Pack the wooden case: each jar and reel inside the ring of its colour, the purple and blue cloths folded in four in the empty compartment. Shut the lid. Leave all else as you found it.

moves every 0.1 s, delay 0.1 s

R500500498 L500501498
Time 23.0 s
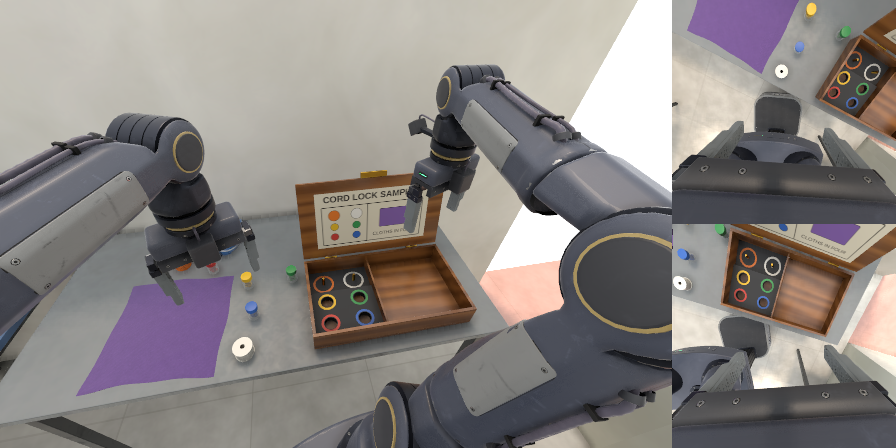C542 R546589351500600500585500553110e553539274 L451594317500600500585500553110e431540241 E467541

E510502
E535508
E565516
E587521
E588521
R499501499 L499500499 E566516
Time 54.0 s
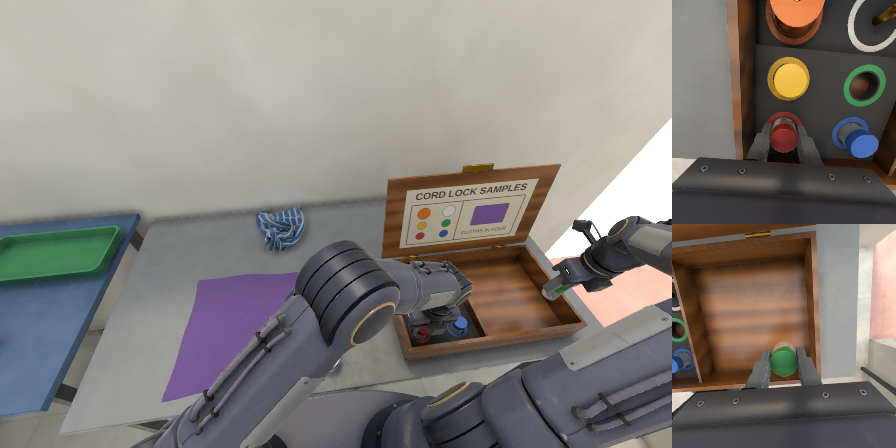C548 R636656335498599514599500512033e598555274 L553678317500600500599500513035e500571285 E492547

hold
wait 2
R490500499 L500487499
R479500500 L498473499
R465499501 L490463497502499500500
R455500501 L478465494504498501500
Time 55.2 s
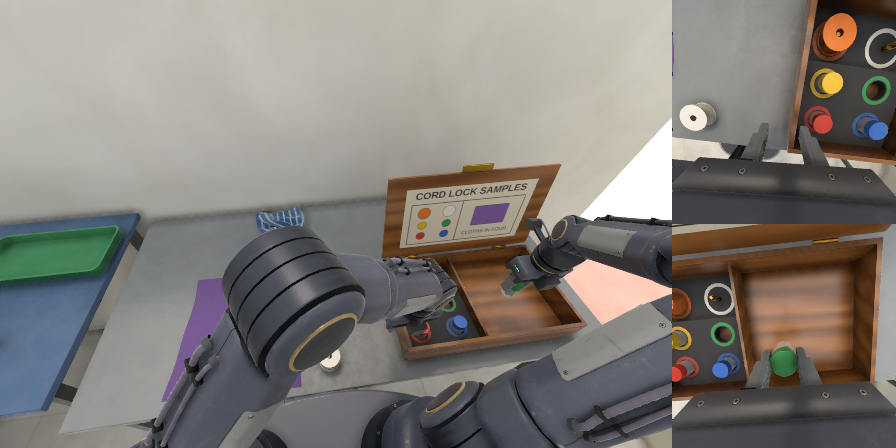C548 R607656336498599514599500512033e588548272 L533663313498599512598500518042e488552273 E492547

R447500501 L445500487509495503534
R447501501 L445501486509495503500
R450505502 L446501487509496503500
R464518501 L449506488508496502500
R479531500 L456512489507496502500
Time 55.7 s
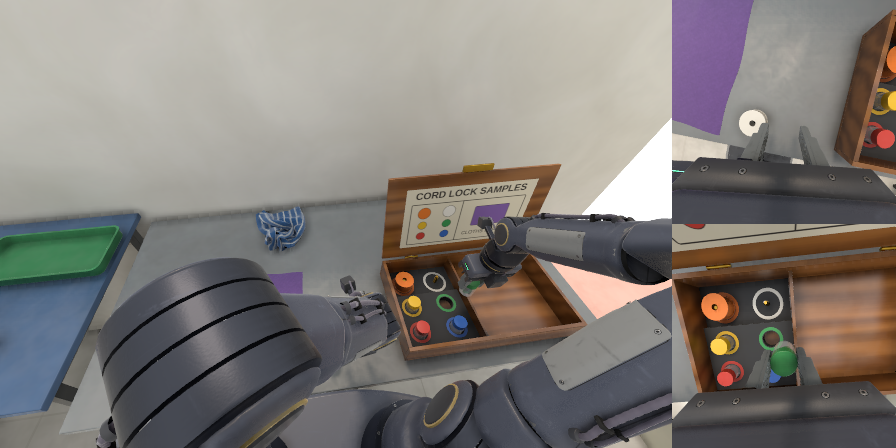C548 R581657338498599514599500512033e583545274 L505663307492596527596500526042e480543258 E492547

R491535500 L472521493
R497530499 L489525497502499501500
R500517499 L497518499
hold
hold
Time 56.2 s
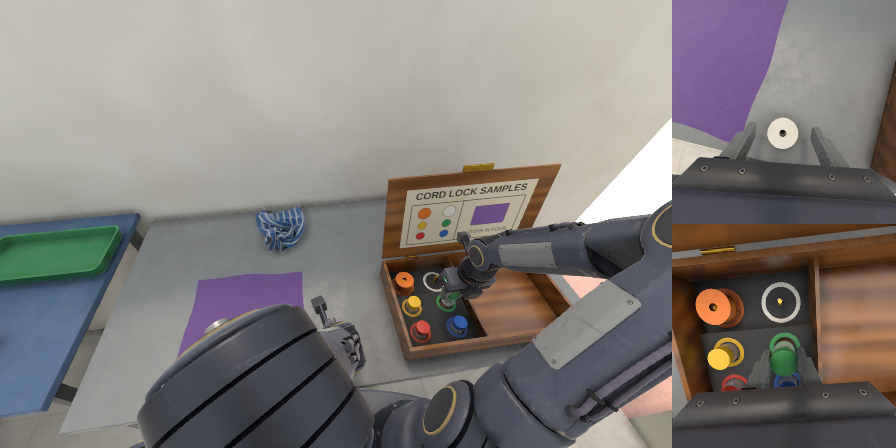C548 R575671338498599514599501512033e586550284 L493671305489594533595500530076e488546253 E492547

L499501499
R499502499 L500504499
R500508499500499499500e504504504 L500515499498495499500
R500515499 L499526499495490498500
R499519499 L499532499494488497500
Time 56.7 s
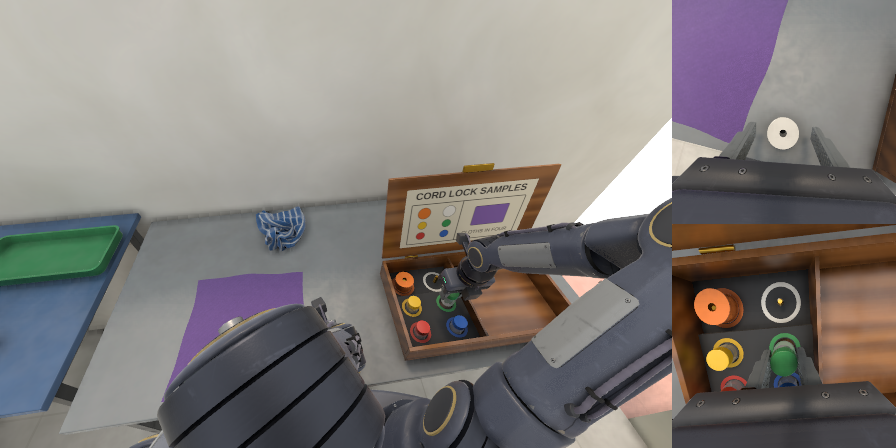C548 R576672338498599514599500513033e587551286 L493674305489594532595500532076e490548255 E492547

R499518499 L499530498495489497500
R499511499 L499519498497494498500
L500508498
hold
R499501499500500500510 L499501499500500500470
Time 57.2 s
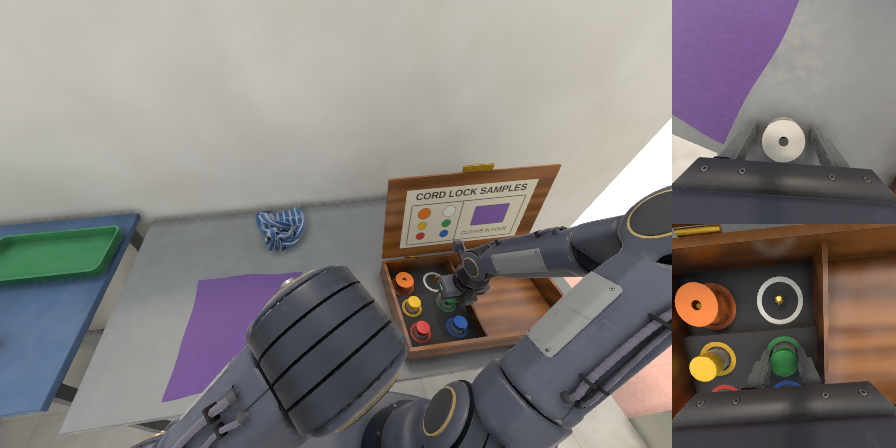C548 R576678338499599514599500513033e588554290 L493685304488597523589500545076e496555266 E492547

R499501499500500500509
hold
hold
hold
hold
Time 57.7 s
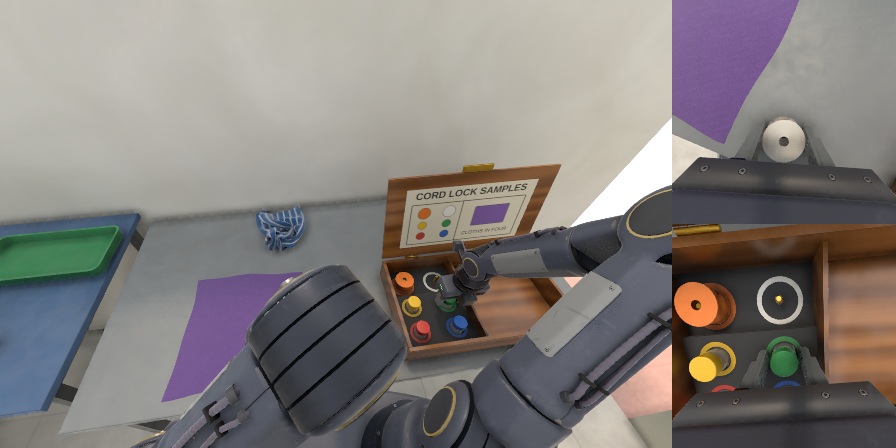C548 R576679338498599514599500513043e588555291 L493685304488597523589500546051e496555266 E492547

hold
hold
R499488499 L500487499
R500475499 L500473499e472477491
R506463498 L499458499
R515462498499500500500 L500452501
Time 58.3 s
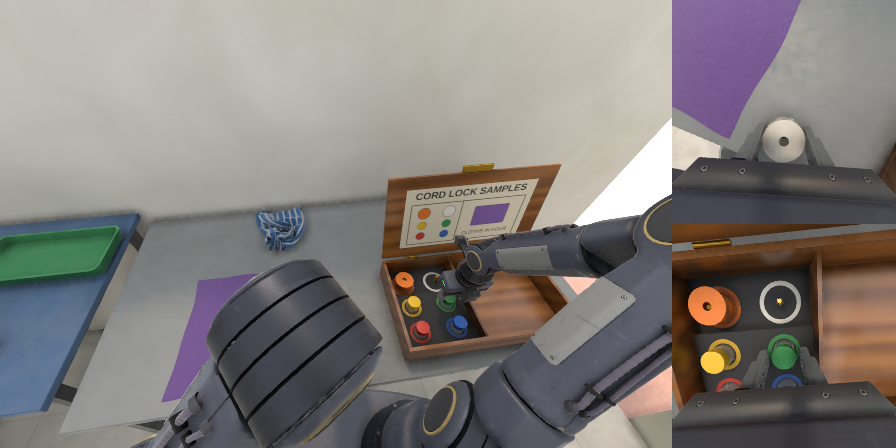C548 R576672338499599514599500513042e587552286 L493678304489597523589500545051e491550264 E492547

R531472498498500500500 L510455506500504500500
R544486497497500499500 L521466514500508501500
R552495497497500499500 L533483523500513501500
R554496497496500499500 L543494529500517500500
R552496497496500500500 L546501531500519500500
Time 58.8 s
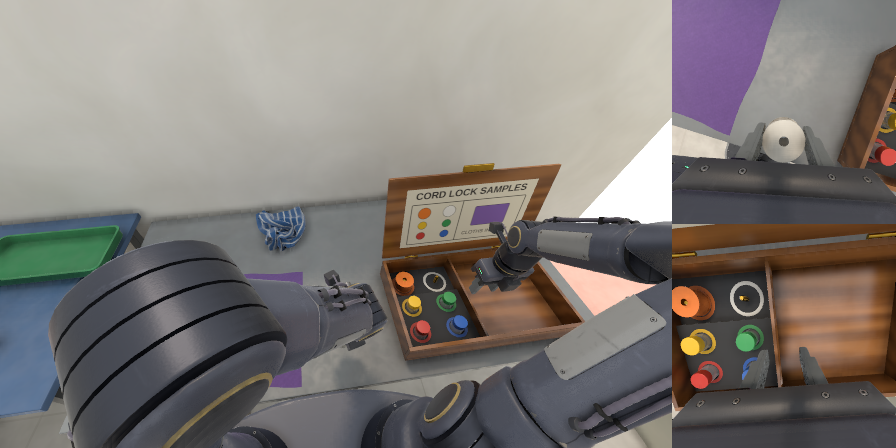C548 R596661337499600510599500513042e588548276 L504660311491597524594501533051e476541261 E492547

R551496496497500499500 L547501532500520499500
R551495496497500499500 L546501531500519499500
R551495496497500499500e516513501 L546501531501519499500
R551496496497500499500 L548501531501520499500
R546497496497500499500 L547500530500519499500
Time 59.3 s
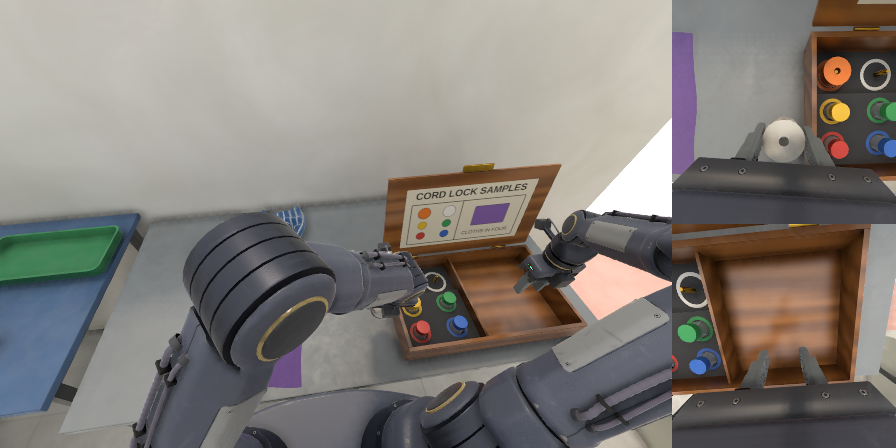C548 R622658335499600503599500513042e594553276 L528661328500597526600501499051e483550275 E492547

R536497498 L547500531500519500500
R524498498498500499500 L547500532501519500500
R511499498 L546500530501519499500
R503499499 L546500530500519499500
L546500531500519499500
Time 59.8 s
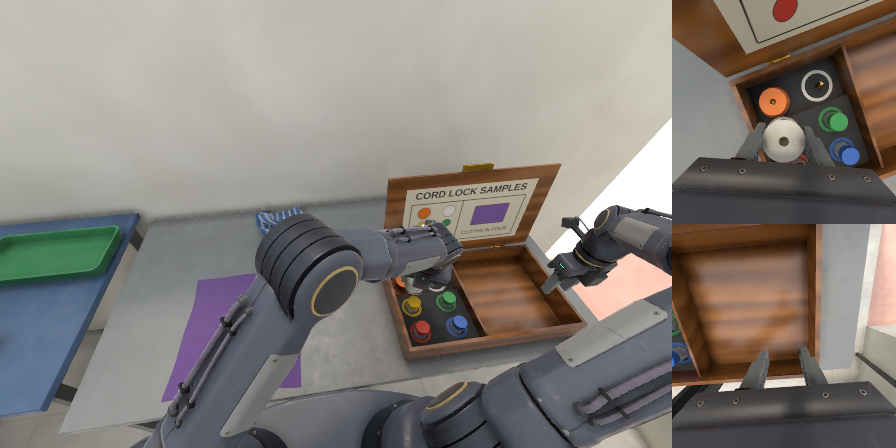C548 R636657334500600500599500514042e599558278 L553660344508597524594501465051e490564290 E492547

R499500499 L547502531501519499500
L542507527501517499500
L532515521501514499500
L519522512501508499500
L507526504501503499500
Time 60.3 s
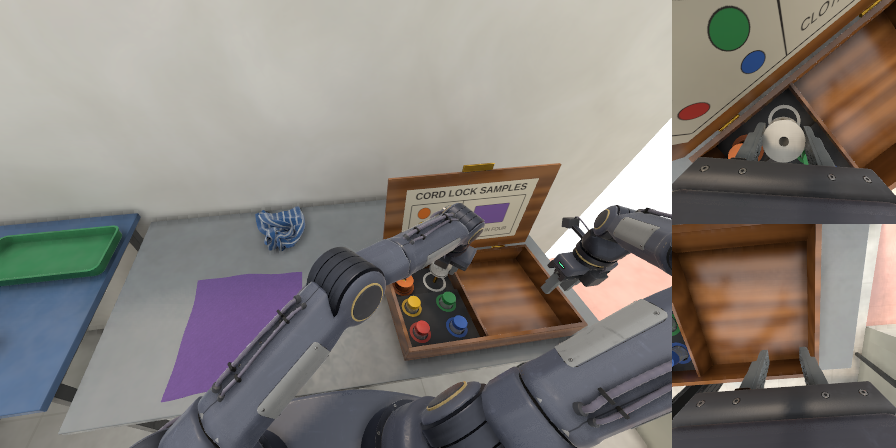C548 R636657334501600500599499514042e599558278 L573665357515597520580500439051e501592299 E492547

L501519500
hold
L499501499
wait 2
L498505498
L497511497
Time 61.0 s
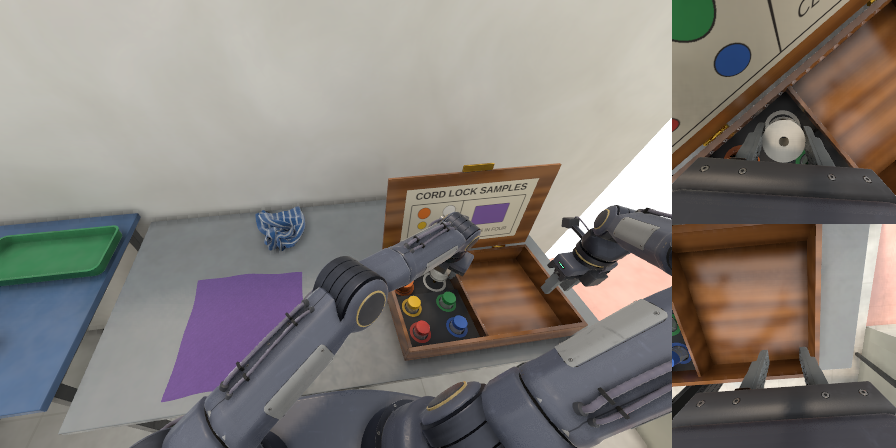C548 R636657334501600500599499514042e599558278 L574671358516597521579500439051e503598300 E492547

L497516497
L498518498
L499518499
L499517498499500500510
L499510498500500500507
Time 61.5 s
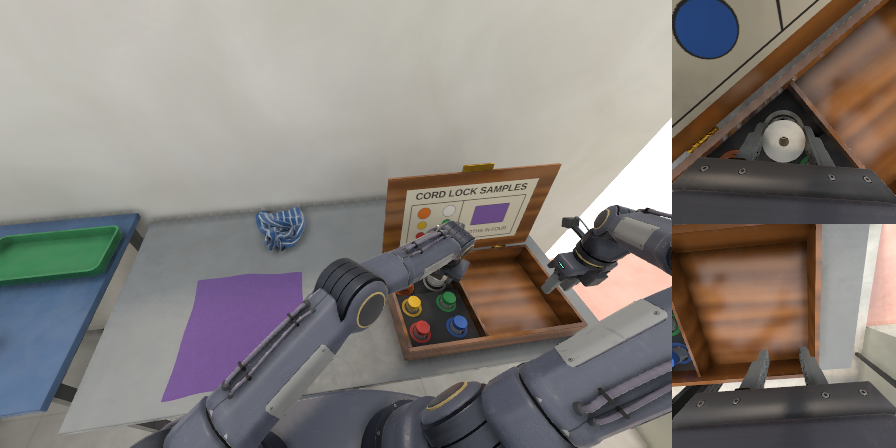C548 R636657334501600500599499514042e599558278 L574679358516596521579500439051e503601301 E492547

hold
hold
hold
hold
hold
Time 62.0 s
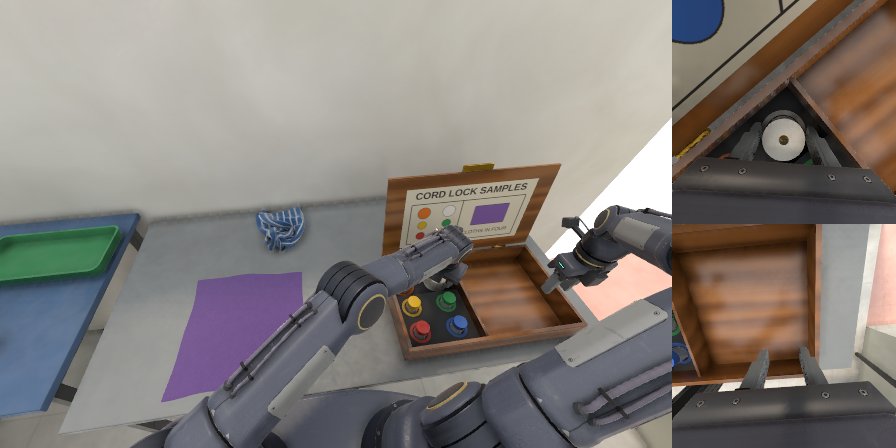C548 R636657334501600500599499514042e599558278 L574681358516597521579500439061e503603301 E492547

hold
hold
hold
R493501499500499500510 L499487499
R484501498500497500500 L498472499
R472501498500493500500 L494458498500500500500
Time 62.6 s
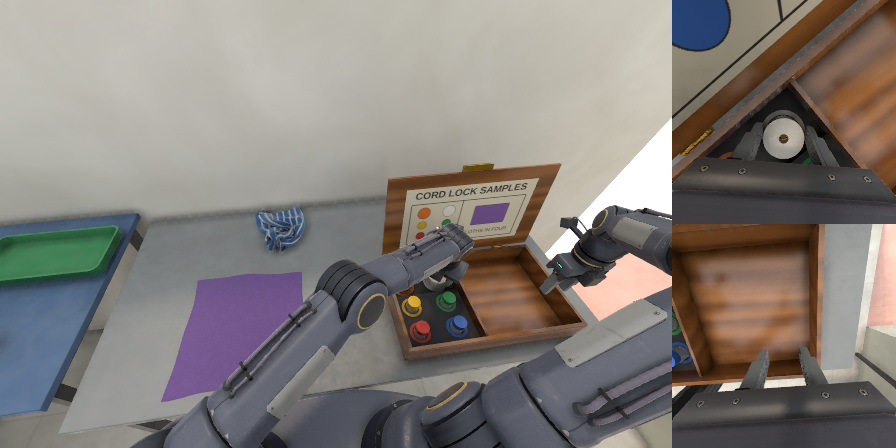C548 R635658334500600500599500515042e599558278 L574678358516596521579500439058e503602301 E492547

R462502497500490500500 L487456496499501501500
R453503497500487500500 L471468493499503501500
R450503496500487500500 L457488490499506502500
R445503496500486500500 L446498488499507502500
R443504496500485500500 L444501486499508502500
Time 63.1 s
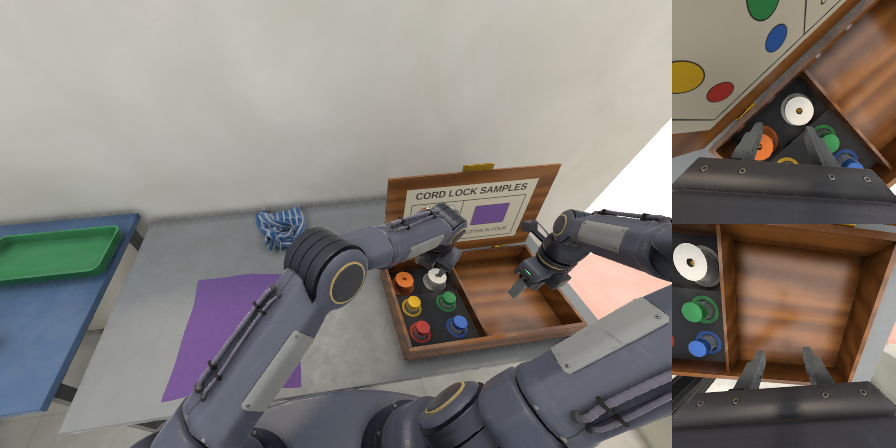C548 R613659334501600500594500533052e593552276 L561663355515597519575501434058e494582301 E492547

R442504496500484500500 L442502486498508502500
R443504496500485500500e493494499 L443503486498508503494
R441504496500485501500 L442502486498507503500
R443504496500485501500 L444502486499507503500
R441505496500484500500 L442502487499508503500e458482499
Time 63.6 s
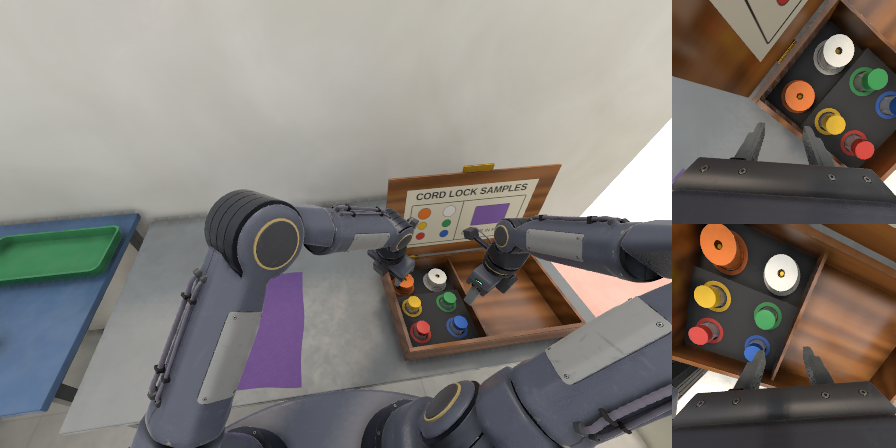C548 R584661332501600500582500558052e588548276 L532664349514598515566502425052e473564301 E492547

R442504497500484500500 L443502487499508502500
R442504497500485500500 L443502487498508502500
R443504496500485501500 L444502487498507503500
R442505496500485501500 L443503487498507503500
R443504496500485500500 L444502487499507503500
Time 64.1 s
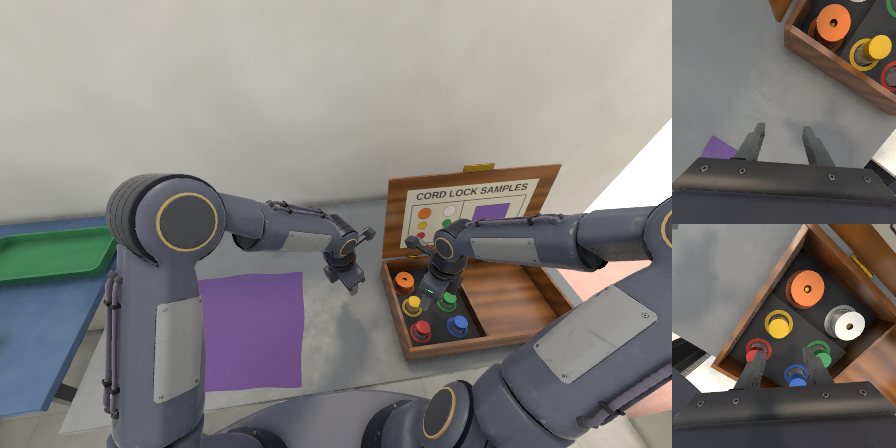C548 R555663331501600500562500578052e585549283 L503664343512599511555503416052e452556300 E492547

R443504496500485500500 L443502487499508502500
R442504496500484500500e486511535 L443502487499508502500
R443505496500485500500 L443503487498507503500
R443505497500485501500 L444502487498507503500
R441505496500485501500 L442502487499508503500
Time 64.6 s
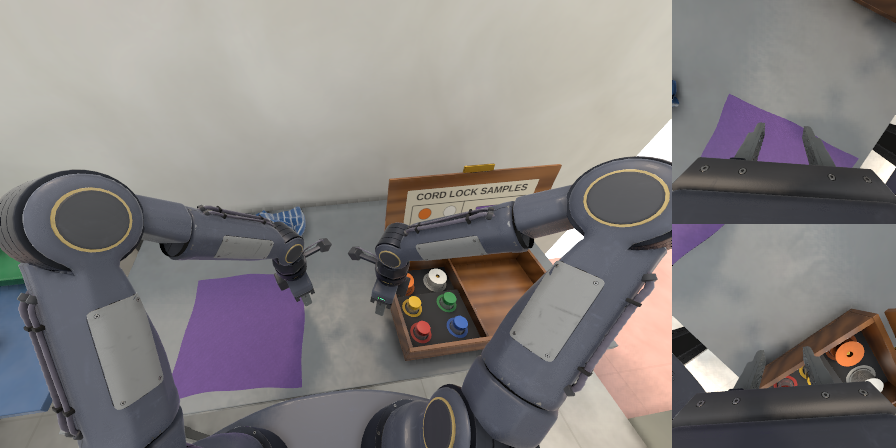C548 R525665330501600500539500592052e577554300 L474666337509599507543503410052e433552294 E492547

R443504496500485500500 L444502488499508502500
R442504496500484500500 L443502487499507502500
R442504497500485501500e463518528 L443502487499507502500
R443505496500485501500e461519525 L444502487499507503500
R443505496500485500500e457519522 L443502487498508503500
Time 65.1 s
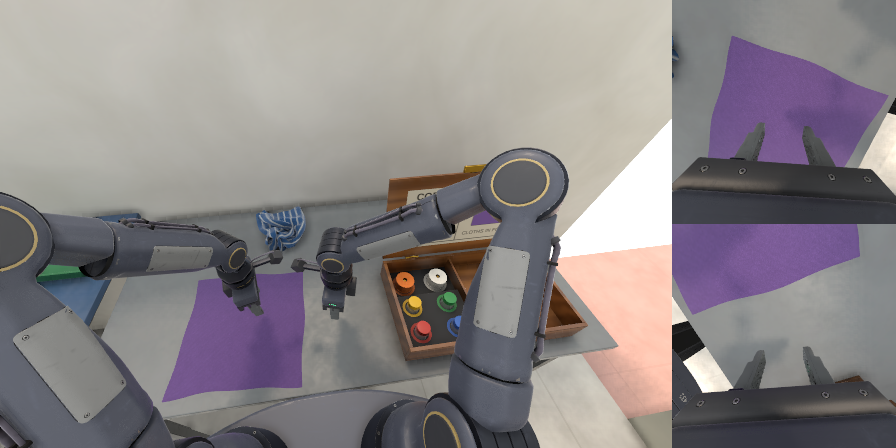C548 R495666329501600500512500599052e560561317 L444666331506600504530502405052e416550284 E492547

R447510497501485500500e457520519 L445502488498508503500
R452517497500487501500 L444502488499508503500
R468525497500491501500 L444502487499508503500
R487529499 L445502487499507502500
R499522499 L448508488499507502500
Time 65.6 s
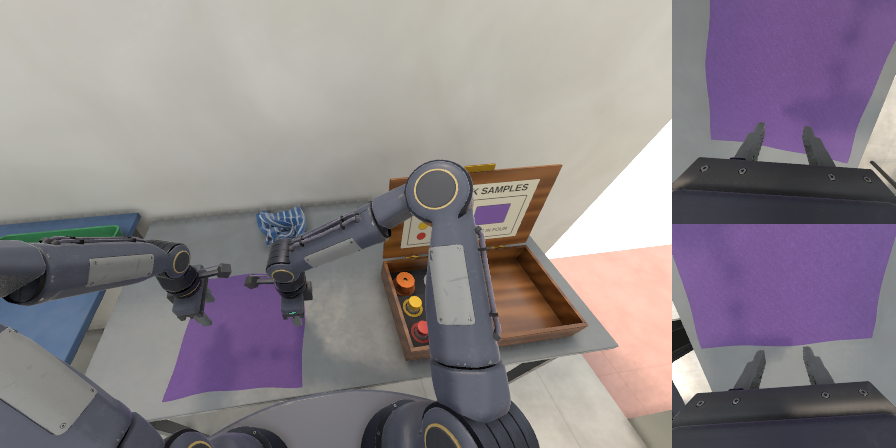C548 R473675327501600500491500600052e539573327 L416667325502600501516501401052e406550274 E492547

R502510499 L451515489499507503500
L467523493
L486528496
L499522499
L501510499
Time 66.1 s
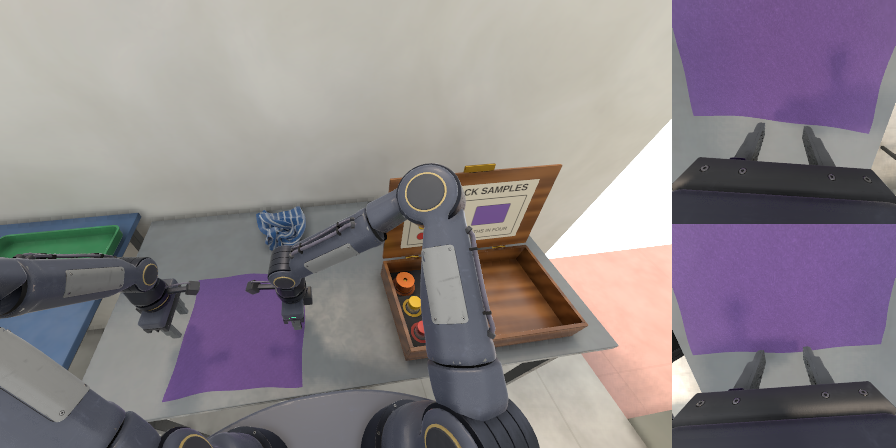C548 R473679328501600500491500600052e537575328 L398677321500600500509500400052e398555274 E492547

hold
hold
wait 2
R501501500 L502500500
R502501500 L503500500
R503501500 L503500500
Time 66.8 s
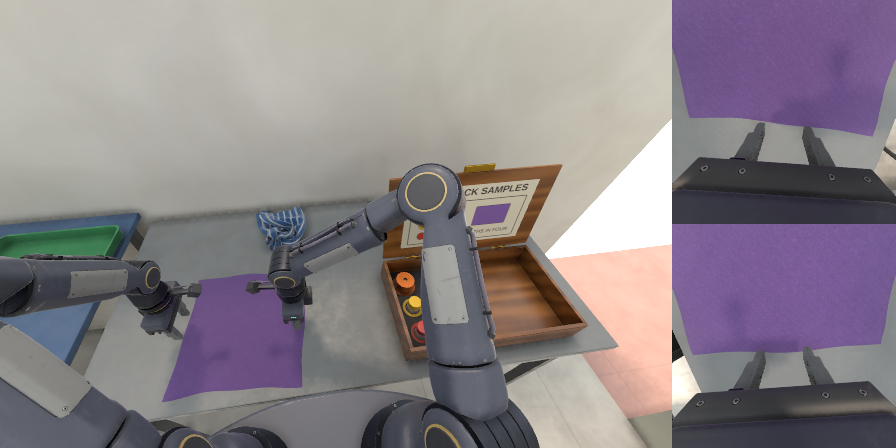C548 R473679328500600500491500600052e537575328 L399678321500600500509500400052e398556276 E492547

hold
R501501499
hold
R501503499 L501502500
R501510500 L504510500
R502518500 L505517500
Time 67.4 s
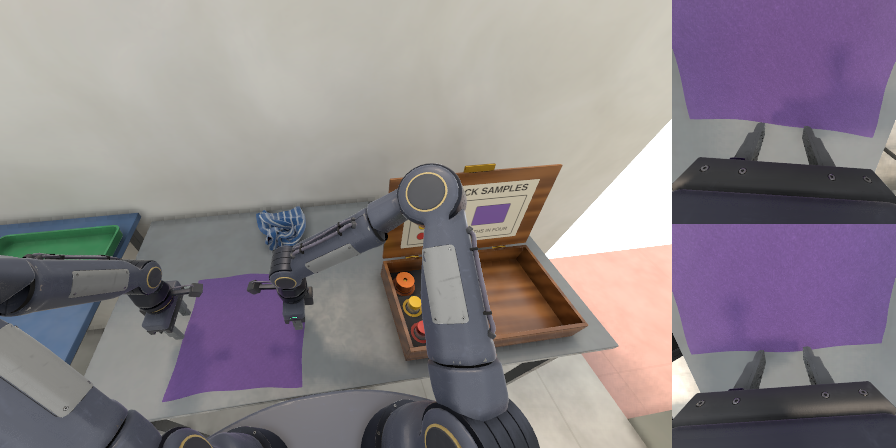C548 R474679328500600500491500600052e537575329 L399678322500600500509500400052e398556276 E492547

R501521500 L505521499
R501519499 L502519499
R501514499 L501514499
R501509499 L501508499
hold
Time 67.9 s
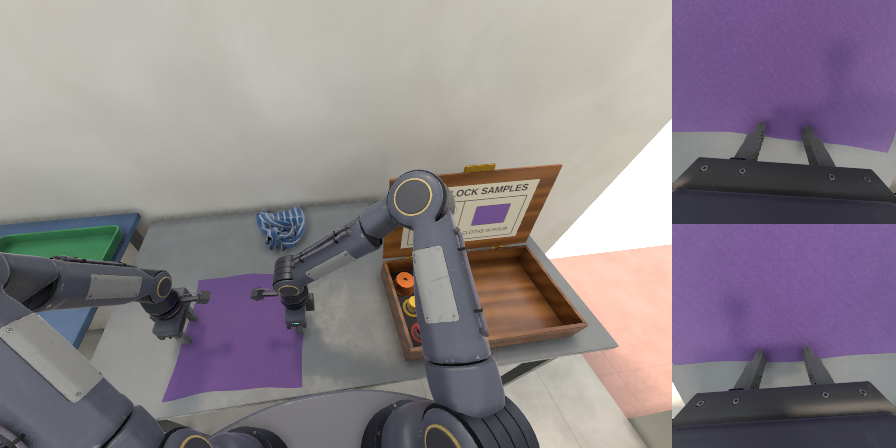C548 R474687328500600500491500600052e534580331 L400687322500600500509500400052e397561282 E492547

hold
R501505499500500500490 L500501500500500500490
R501505499500500500490 L500501500500500500490
R501505499500500500490 L501501500500500500490
hold
L501501499500500500492
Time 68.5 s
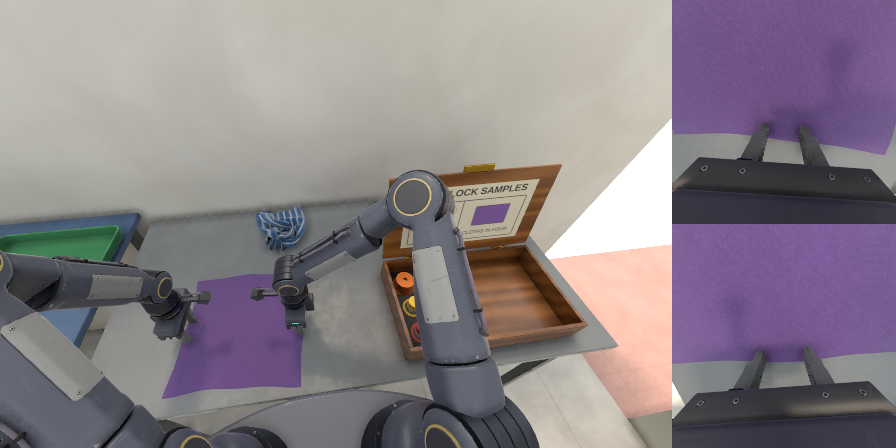C548 R474687328500600500491500600049e534580331 L400687322500600500509500400042e397561283 E492547

R502505499500500500492
hold
hold
hold
hold
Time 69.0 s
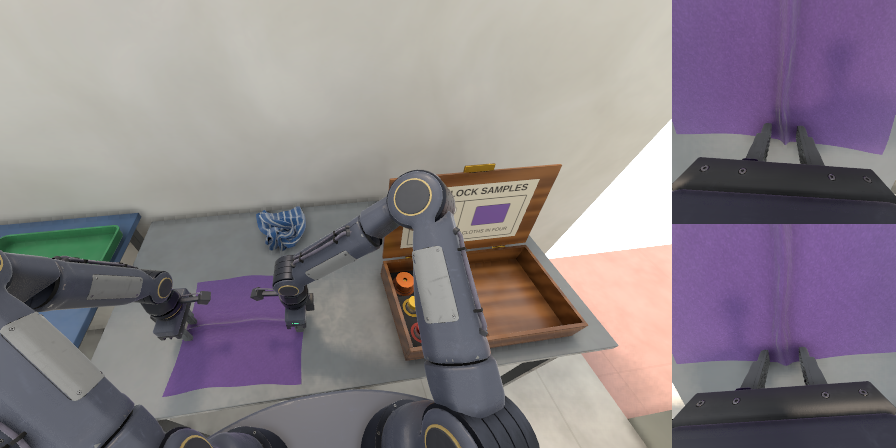C548 R474687328500600500491500600035e534580331 L400687322500600500509500400034e397561283 E492547

R502505499500500500490 L501501499500500500490
R502505499500500500490 L501501499500500500490
R502505499500500500492 L500501499500500500490
L500501499500500500490
L500501500500500500493
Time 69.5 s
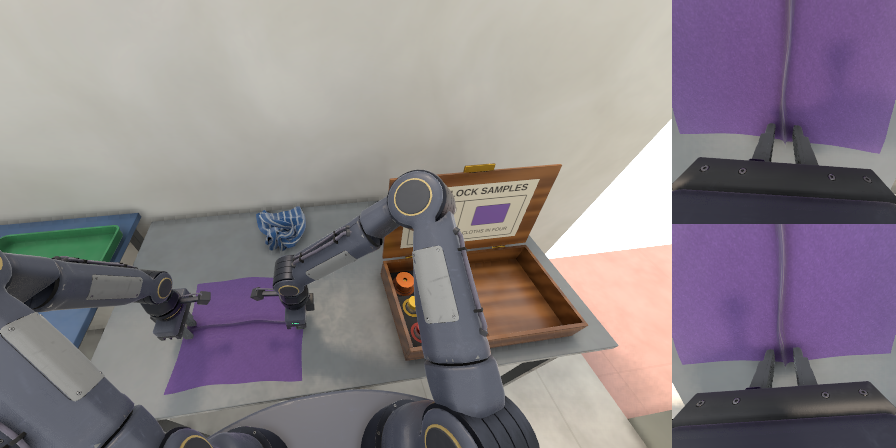C548 R473687328500600500491500600026e534580331 L400687322500600500509500400020e397561283 E492547

L501501500
hold
R502505499500500499491 L501501499500500500491
R502505499500500499491 L501501499500500500491
R502505499500500500495 L501501499500500500495
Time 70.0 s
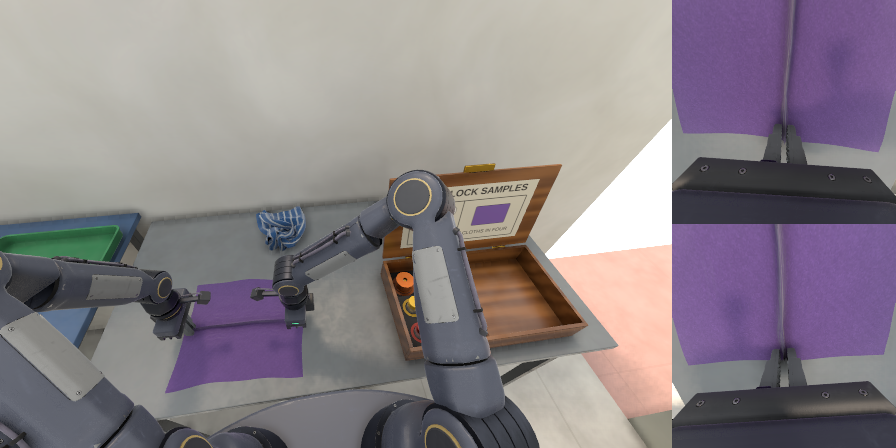C548 R473687328501600500491500600009e534580331 L400687322500600500509500400006e397561283 E492547

R502505499500500500495
R502505499500500500495
hold
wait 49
L500500500
R502503499 L500499500
